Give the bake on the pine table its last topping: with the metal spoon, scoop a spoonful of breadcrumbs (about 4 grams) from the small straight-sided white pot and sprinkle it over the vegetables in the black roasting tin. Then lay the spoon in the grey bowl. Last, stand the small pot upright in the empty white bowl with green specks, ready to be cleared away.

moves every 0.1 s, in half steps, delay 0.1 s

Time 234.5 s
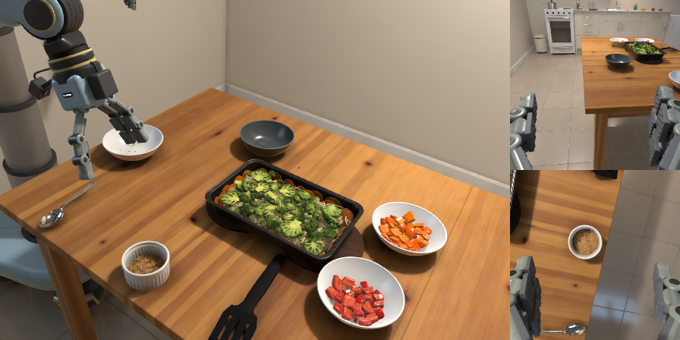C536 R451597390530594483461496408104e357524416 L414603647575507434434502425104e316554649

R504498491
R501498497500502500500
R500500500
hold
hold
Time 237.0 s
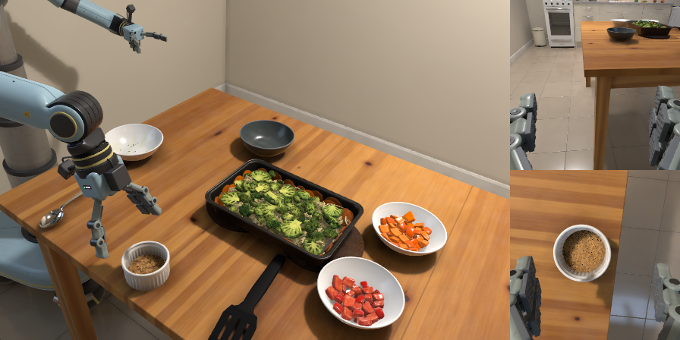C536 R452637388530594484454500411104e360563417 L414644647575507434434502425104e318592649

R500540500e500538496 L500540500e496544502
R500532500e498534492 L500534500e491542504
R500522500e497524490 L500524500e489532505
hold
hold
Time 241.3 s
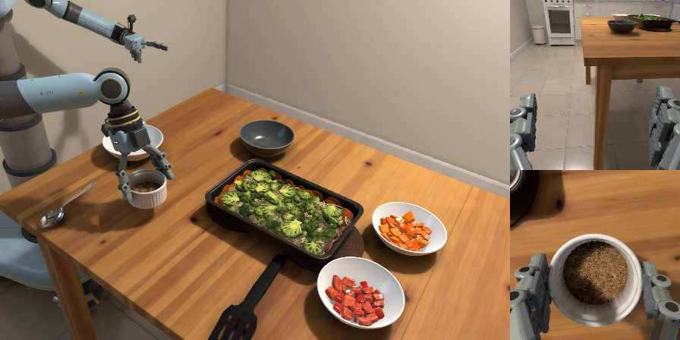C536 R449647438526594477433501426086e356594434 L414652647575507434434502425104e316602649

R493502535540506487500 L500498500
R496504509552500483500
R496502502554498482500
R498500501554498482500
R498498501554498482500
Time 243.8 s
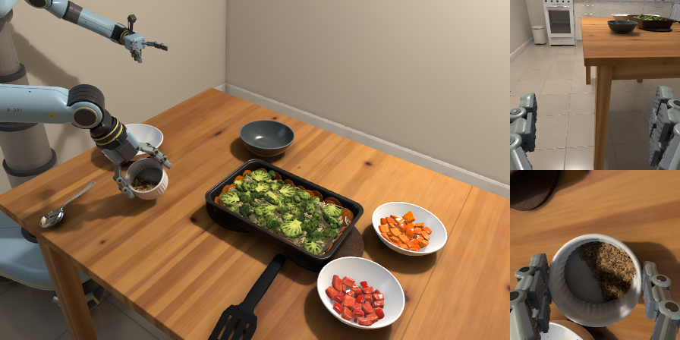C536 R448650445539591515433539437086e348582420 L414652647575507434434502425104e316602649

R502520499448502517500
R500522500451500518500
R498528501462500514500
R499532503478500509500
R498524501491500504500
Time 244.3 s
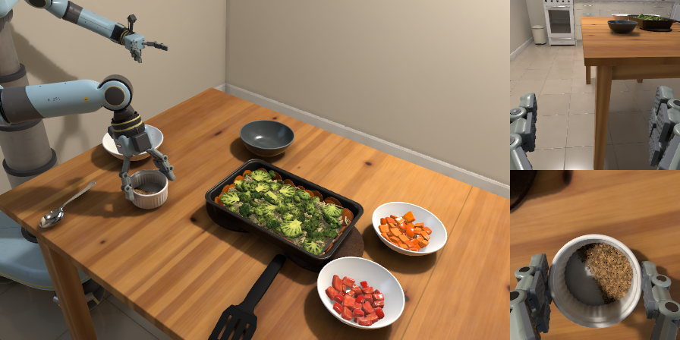C536 R448656445526594478430503429086e354600443 L414652647575507434434502425104e316602649

R498510501
hold
hold
hold
hold
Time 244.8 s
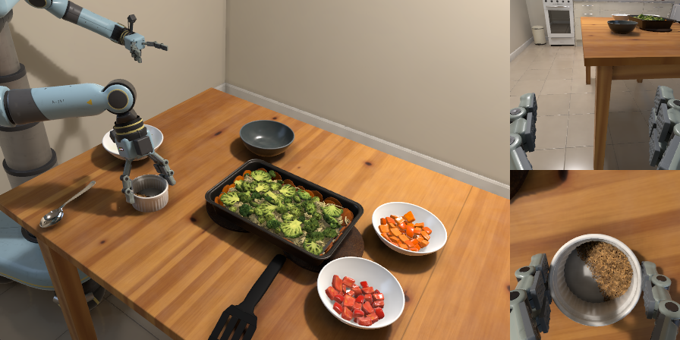C536 R448658445525594476430501429086e355603447 L414652647575507434434502425104e316602649

hold
hold
hold
hold
hold
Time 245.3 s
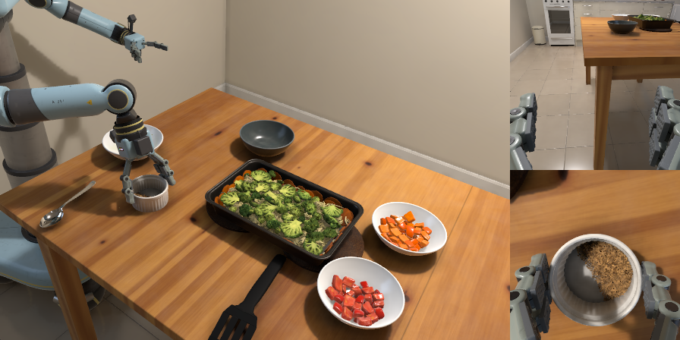C536 R448658445525594477430501429086e355602447 L414652647575507434434502425104e316602649

hold
hold
R500498500500500500513
R498494501500500500517
R496474504
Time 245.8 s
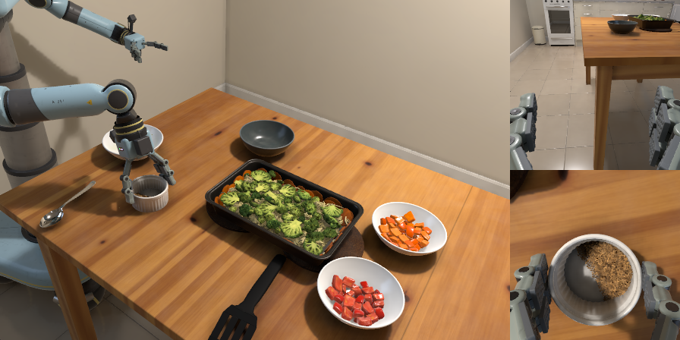C536 R448658445525594477430501429090e355602447 L414652647575507434434502425104e316602649

R488452508500502500503
R482430509501506502500
R471426510504514503476
R454452507508528503500
R438490506513542504469
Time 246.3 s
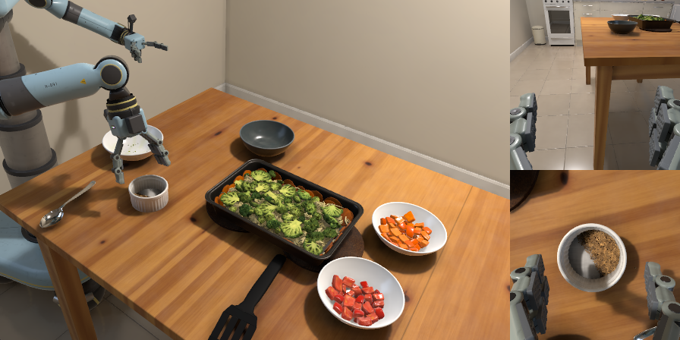C536 R444644447523594476426501433087e354600441 L414652647575507434434502425104e316602649

R428514504516552505500
R427518505516554505476
R427518505515554504500
R425518506515554504469
R423518507516556505500
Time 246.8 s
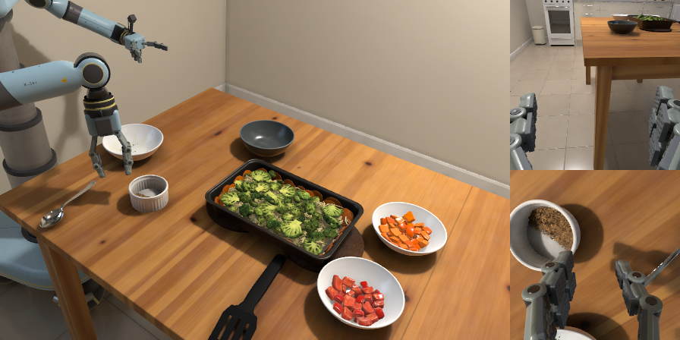C536 R427647448511598481404505472038e346595433 L414652647575507434434502425104e316602649

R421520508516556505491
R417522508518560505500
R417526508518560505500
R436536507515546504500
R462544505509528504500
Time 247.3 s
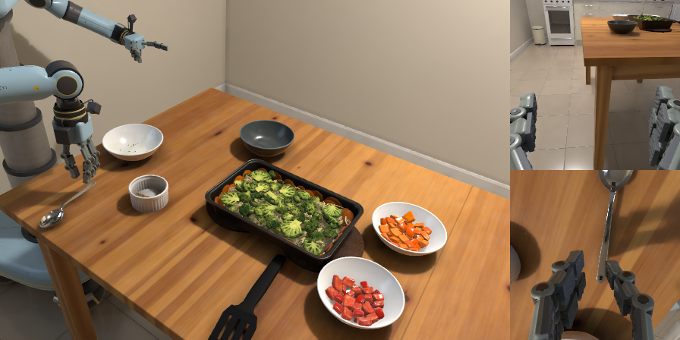C536 R407653450500600492402502522023e336584422 L414652647575507434434502425104e316602649

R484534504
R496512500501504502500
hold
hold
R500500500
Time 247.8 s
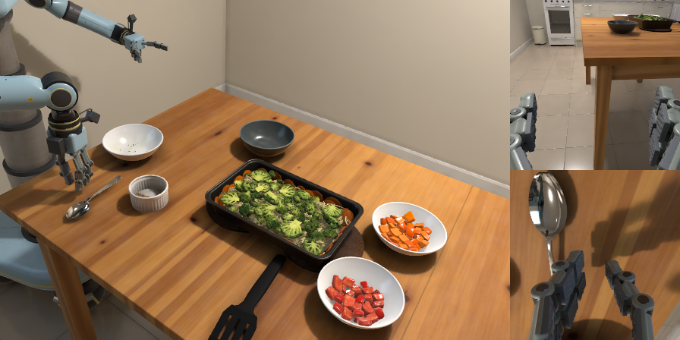C536 R404658451498600495405500530023e333585423 L414652647575507434434502425104e316602649

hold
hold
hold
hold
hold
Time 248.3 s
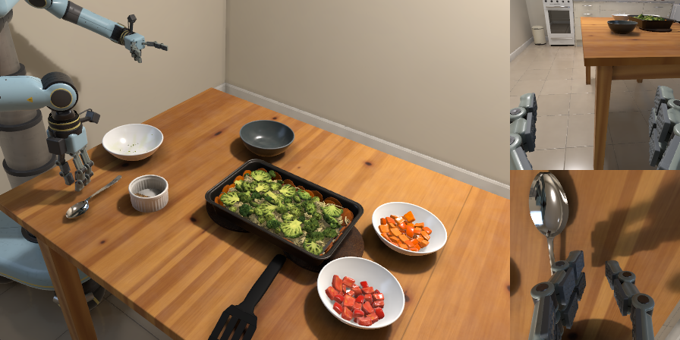C536 R404658451498600495405500530023e333585423 L414652647575507434434502425104e316602649

hold
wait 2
R503498501
R514492506500502500500
R529488514500506500500
R548490525500510500500
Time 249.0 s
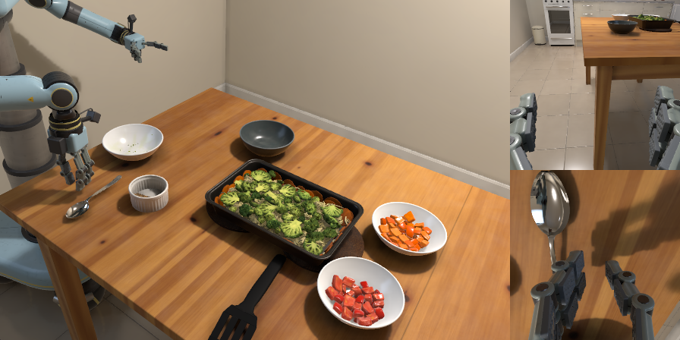C536 R405658451498600495405500530023e333585424 L414652647575507434434502425104e316602649

R563496531500512500500
R558504531500510500500
R541510524500506500500
R520510513
hold
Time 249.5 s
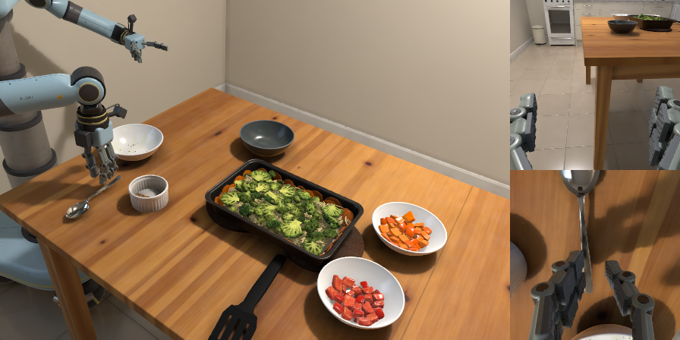C536 R417657458497600496407499538023e342598438 L414652647575507434434502425104e316602649

R500500500499500498500
hold
hold
R502502499
R503506496500502500500
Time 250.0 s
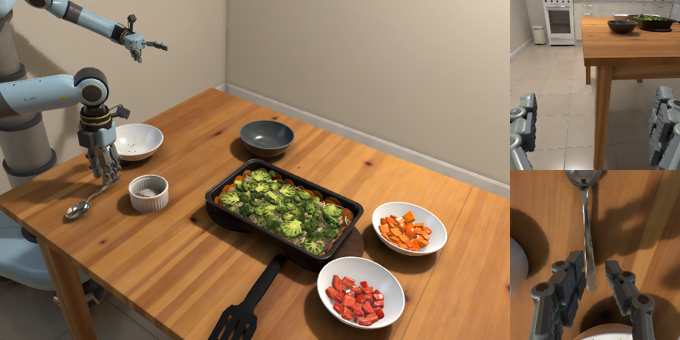C536 R418658458498600495407500538023e342599439 L414652647575507434434502425104e316602649

R503510496
R503510496
R504510498
R504510498
R503510496500502500500
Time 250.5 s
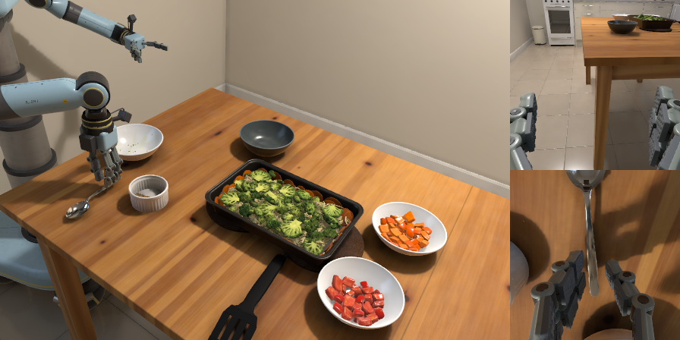C536 R419660458498600495408500539023e343600440 L414652647575507434434502425104e316602649

R501510497
R501510497
R500512500
R500510500
R500508500
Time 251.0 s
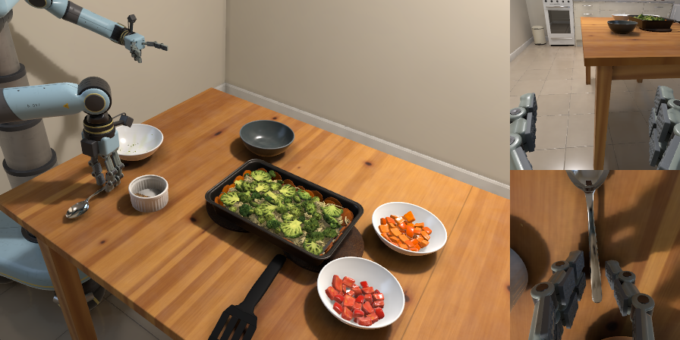C536 R419663457498600495408500539023e343601441 L414652647575507434434502425104e316602649

R500506500
R500508500
R500500500
R498498501
hold
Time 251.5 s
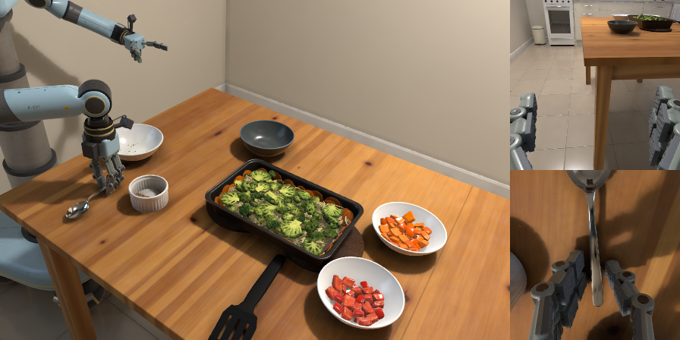C536 R419664457498600495408500539023e343601442 L414652647575507434434502425104e316602649

hold
hold
hold
R500500500500500500486
hold
hold
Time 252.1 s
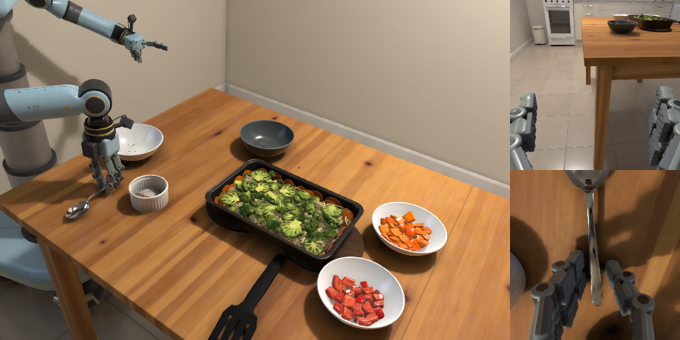C536 R419664457498600495408500539020e343601442 L414652647575507434434502425104e316602649

hold
hold
hold
R500500500500500500497
R500500500500500500497
R500500500500500500497
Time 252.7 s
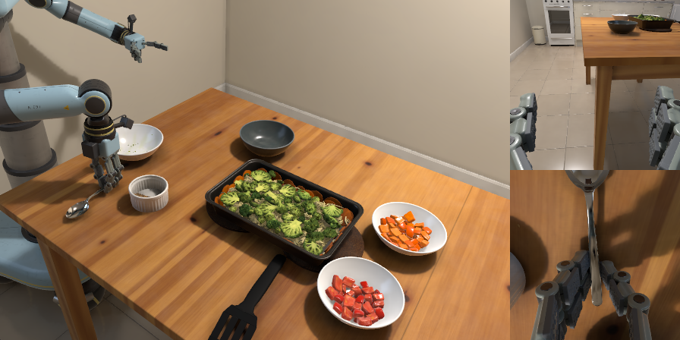C536 R419664457498600495408500539011e343601442 L414652647575507434434502425104e316602649

R500500500500500500497
R500500500500500500497
R500500500500500500497
R500500500500500500497
R500500500500500500497
R500500500500500500497
R500500500500500500497
R500500500500500500497
R500500500500500500497
R500500500500500500497
R500496500500500500497
R500476500502500499497
R504452500504500496504
R521430503516496488500
R544418507529492477500
R559416511541488471500
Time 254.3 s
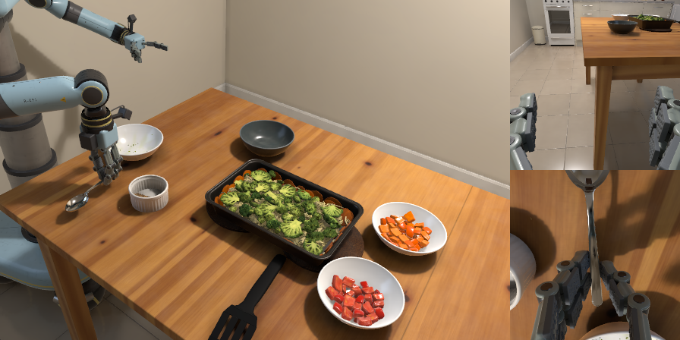C536 R421656458502600499408502539011e343596435 L414652647575507434434502425104e316602649

R564420517548488467500
R567426522552488465500
R566428525554488464500
R567434527552488465500
R567438527550490466500
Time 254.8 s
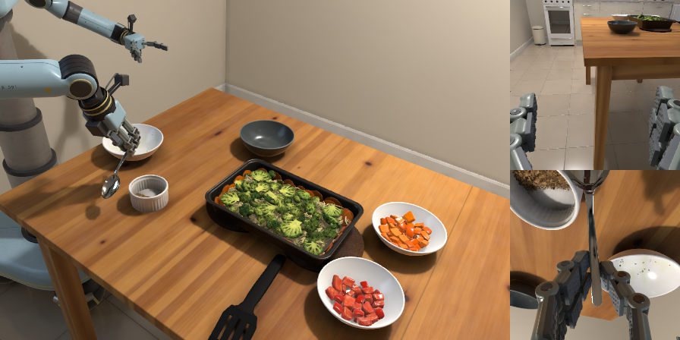C536 R436637462527588538407514533011e347571413 L414652647575507434434502425104e316602649

R560452526545492469500
R546464522537494475500
R529480513521496485500
hold
hold
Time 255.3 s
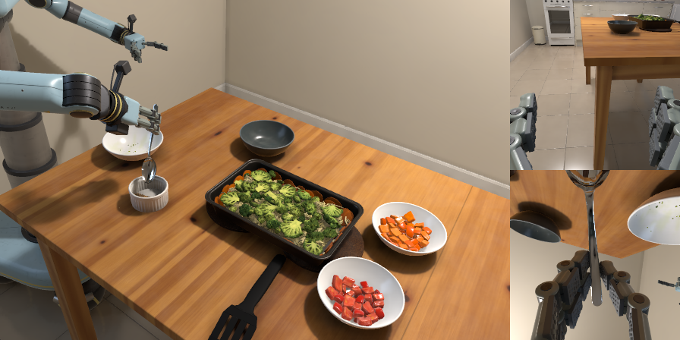C536 R449626467540563566409524533011e350572414 L414652647575507434434502425104e316602649

hold
R504518494
R506534490
R507544492
R504542496499502498500
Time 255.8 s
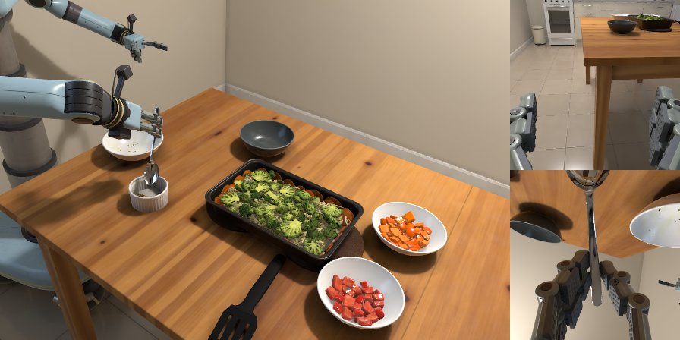C536 R450629466541562567409525533011e350576416 L414652647575507434434502425104e316602649

R503542496496502497500
R504538498494504496500
R509534496484506495500
R513530494475510490500
R509528496468512489500
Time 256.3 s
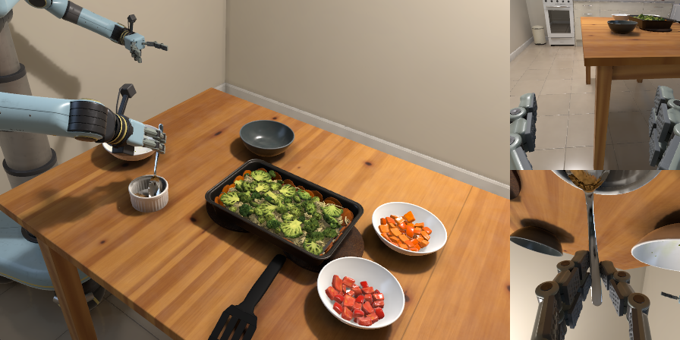C536 R451639465544564563410528534011e349584422 L414652647575507434434502425104e316602649

R500528500468510489500
R489526505467510487500
R481526507470508488500
R475518508478506491500
R470510506487502496500
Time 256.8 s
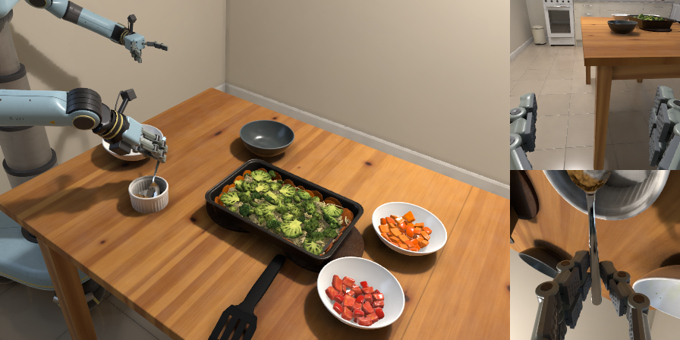C536 R451647466555574539416546531011e343589426 L414652647575507434434502425104e316602649

R468504507495498503500
R472500507499494512500
R483500506497490521500
R495504503495488530500
R500506500494486532500
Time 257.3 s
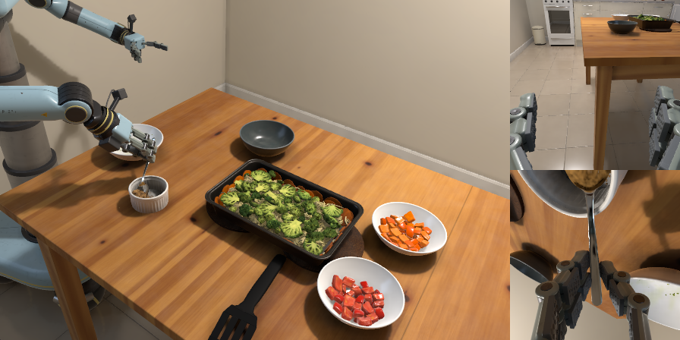C536 R444648468550579536413543525011e340588426 L414652647575507434434502425104e316602649

R500504500494484532500
R500502500492484533500
R501502502492484533500
R501502502491486531500
R500504500491486531500
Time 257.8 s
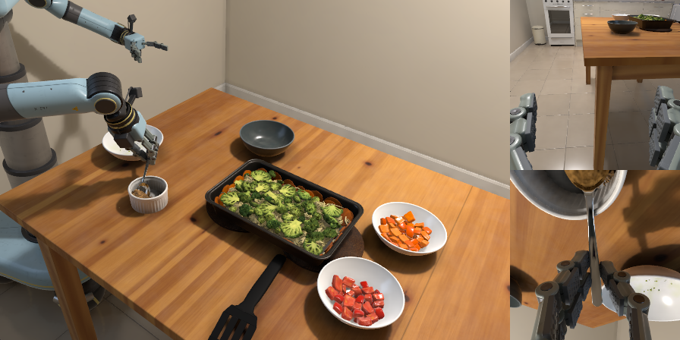C536 R444649468521591536402518512011e353594434 L414652647575507434434502425104e316602649

R501506502485488528500
R502508504477492521500
R501512506469496513500
R503512505464498509500
R506510504463500503500
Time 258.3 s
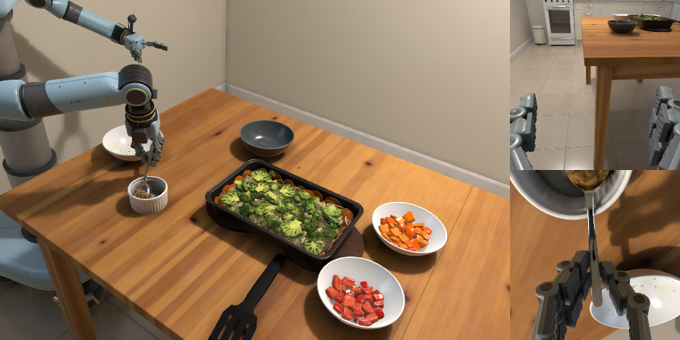C536 R444651469498597523400498502011e366600447 L414652647575507434434502425104e316602649

R513504503465500497500
R513494504466500495500
R513486507469502495500
R508490507479502497500
R504496503
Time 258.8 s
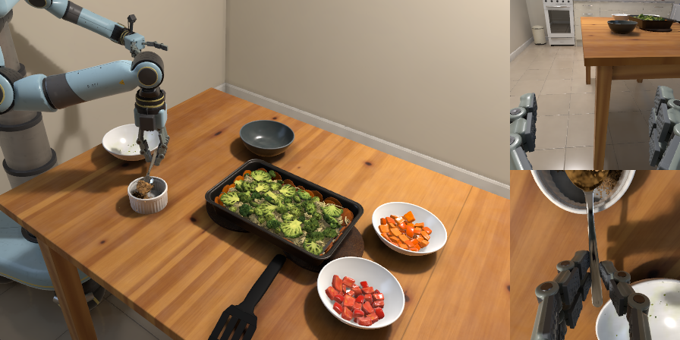C536 R447651471498600494400498502011e369605463 L414652647575507434434502425104e316602649

hold
hold
hold
hold
hold
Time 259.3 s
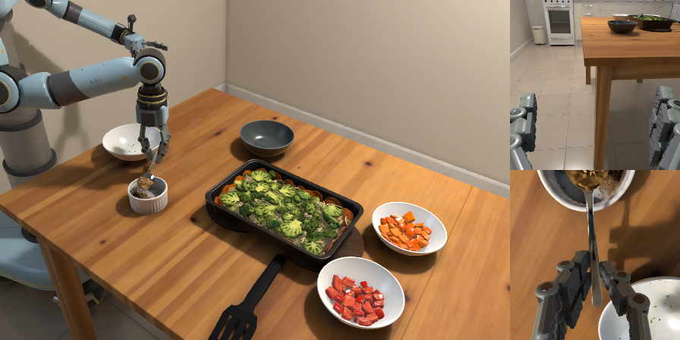C536 R447651471498599490400498503011e370606465 L414652647575507434434502425104e316602649

hold
hold
hold
hold
R516484505500496500500
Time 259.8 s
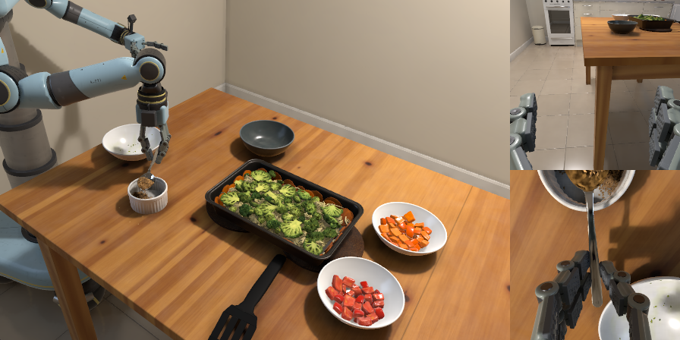C536 R447651471498599490400498503011e370606465 L414652647575507434434502425104e316602649

R536468509500494500500
R554450514500490500500
R560444513501490502500
R566438512501488502500
R565438510501490502500
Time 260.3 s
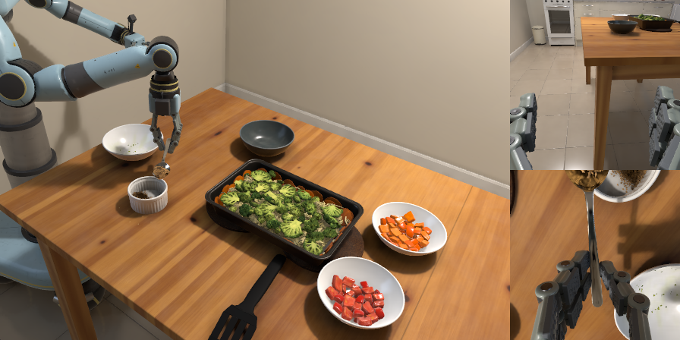C536 R456643473498600490400498497011e379603469 L414652647575507434434502425104e316602649

R567438509500490500500
R565436505502490499500
R566436503502490499500
R565436501501490502500
R565438501501490502500
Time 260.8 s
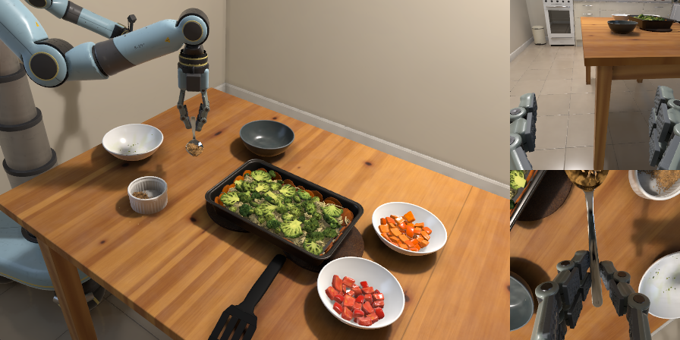C536 R473627475498600492401497488011e397591474 L414652647575507434434502425104e316602649

R567436500500490500500
R566436498500490500500
R564436497500490500500
R557444498502492499500
R546456497502494499500
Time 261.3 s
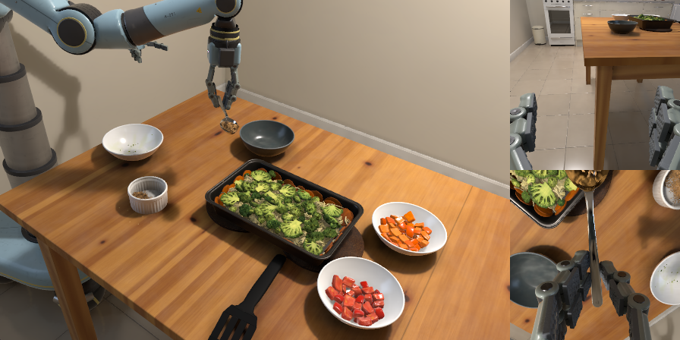C536 R489612475497600492402495479011e413573479 L414652647575507434434502425104e316602649

R526474498
hold
hold
hold
hold
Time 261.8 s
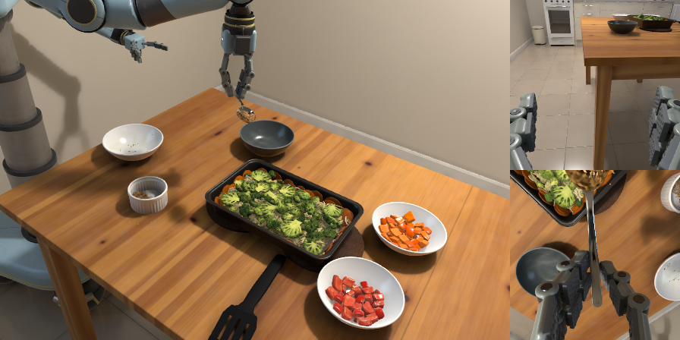C536 R495606474497600493403496477011e418563480 L414652647575507434434502425104e316602649

hold
hold
R499506498e500508500 L500506500e500506500
R499518498e500520500 L500518500e500518500
R500534500e500536500 L499532498e498532501
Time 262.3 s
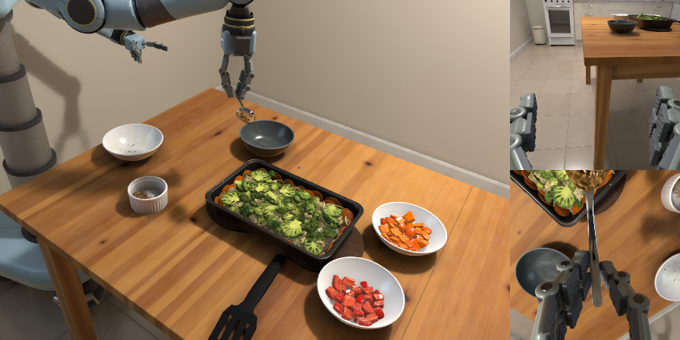C536 R495607474497600493403496477011e418564480 L414653647575507434434502425104e316603649

R500544500e501546502 L497544499e500542500
R498554501e500554500 L498556501e508548498
R498554501e500554500 L498554501e508548498
R500548500e500552500 L500548500e503546501
R500542500e503550501 L500544500e496544502
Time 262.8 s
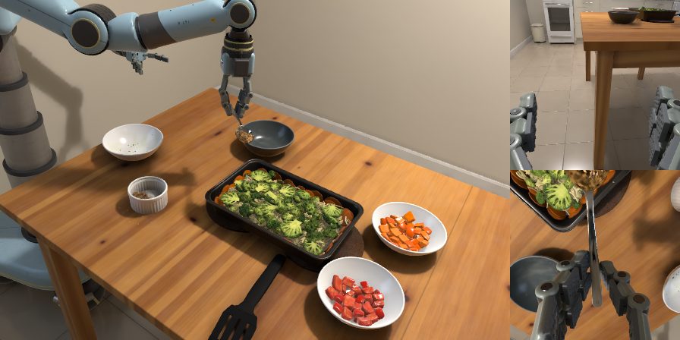C536 R495619474497600493403495477011e418575480 L414665647575507434434502425104e317613649

R499542498e502552499 L498544501e496546502
R500544500498500501500e502552499 L500544500e496544502
R500544500e503552501 L500544500e496544502
R498546501e502554499 L500548500e501546502
R498546501e501556497 L498546501e499546503
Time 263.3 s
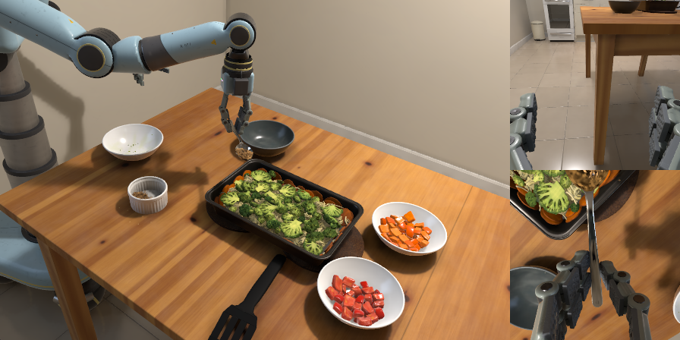C536 R495631474497600493403495477011e419588480 L414676647575507434434502425104e317624649

R499546498e501554497 L500546500e498546501
R500544500e503554496 L500544500e497544504
R500544500e501554497 L500546500e499546503
R498542501e501556497 L500542500e496544504
R500532500e503552496 L500534500e489542505
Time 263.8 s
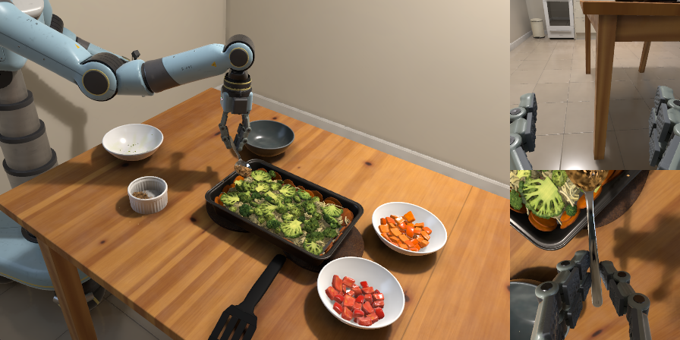C536 R495642474497600492403495477011e419602479 L414688647575507434434502425104e317636650

R500520500e504540498 L500520500e487530506
hold
R500498500
hold
hold
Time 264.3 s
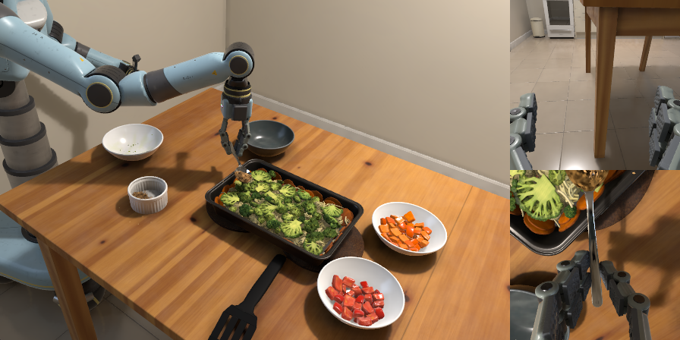C536 R496646474497600493403495477011e420610479 L414692647575507434434502425104e315642651

hold
R500498500
R513482498502498499500
R525464496501498497500
R528458502504496491500
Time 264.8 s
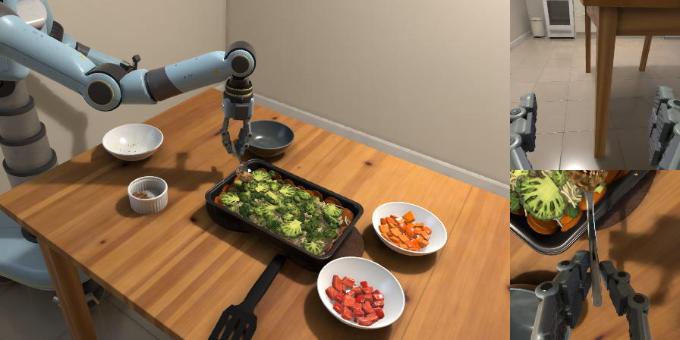C536 R497644474497600493403495476011e421608479 L414692647575507434434502425104e315642651

R520464508509496482500
R510478506513498473500
R506486499518500469500
R503492496519500466500
R505492497519500466500
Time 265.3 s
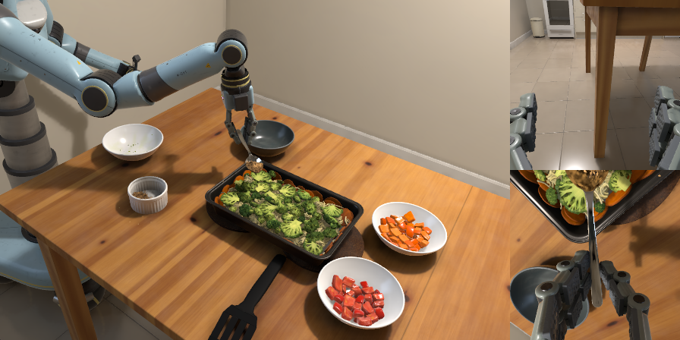C536 R501637475516599503405517475011e419610475 L414692647575507434434502425104e315642651

R504494498518500464500
R504492498519500466500
R503492496521500465500
R503490496521498465500
R503492496518498464500
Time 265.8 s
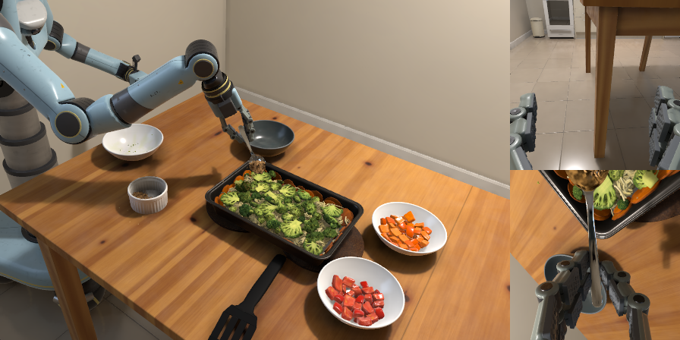C536 R502635474545588518414548481011e408622462 L414692647575507434434502425104e315642651

R504492498518500464500
R517492503519500466500
R531492505519498466500
R542492504519500466500
R540492496517500467500
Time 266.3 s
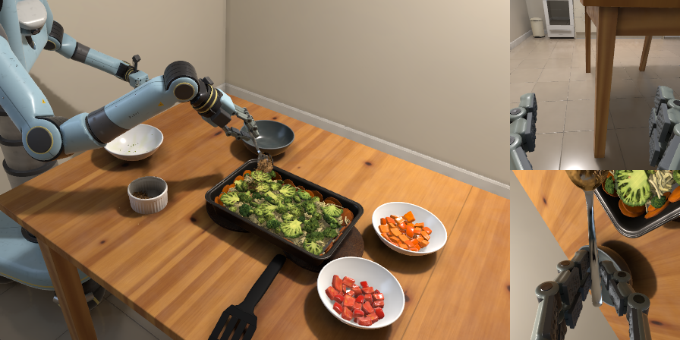C536 R507633475568567531433573490011e396627451 L414692647575507434434502425104e315642651

R521494470512500474500
R501498439509500482500
R490498422507500487500
R497498428507500487500
R525498465506500486500
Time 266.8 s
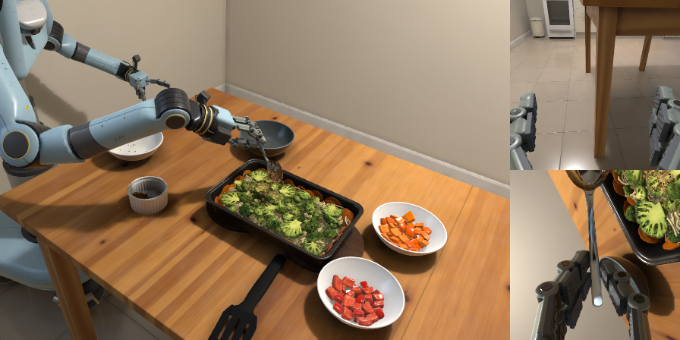C536 R510632463579550536447585498011e389626441 L414692647575507434434502425104e315642651

R554498505506500486500
R572496533506502486500
R571496530506502486500
R543494492506500486500
R512496452506500486500
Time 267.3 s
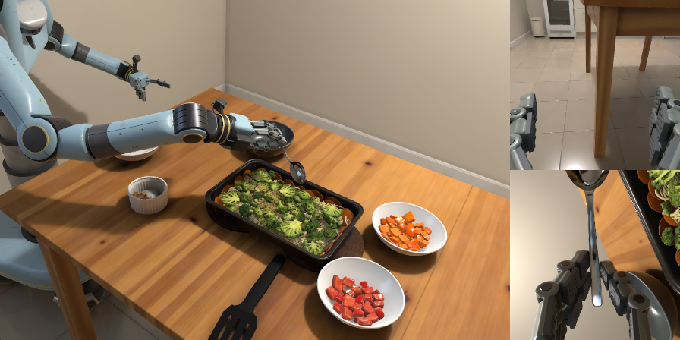C536 R523631464584538539458591503011e396625447 L414692647575507434434502425104e315642651

R489498425507500487500
R489498428507500487500
R505496453511498481500
R524496481513500473500 L500500500
R534496505516500470500
